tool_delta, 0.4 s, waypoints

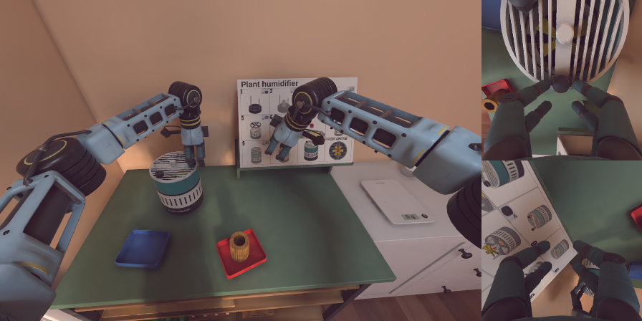R 108 339 484, -20 88 44, -39 34 -86, 32, tips 19 -24 131, 19 24 131, -19 24 131, -19 -24 131. L -149 407 509, 0 100 0, -12 0 99, 32, tips 19 24 131, 19 -24 131, -19 -24 131, -19 24 131. Base. Head 16 39. Camera 1424, 0 63 78, 100 0 0

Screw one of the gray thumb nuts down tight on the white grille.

R500500500i500500500m500499500r500500500 L510516500500500382500t500500500i500500500m500501500r500500500 B500500500
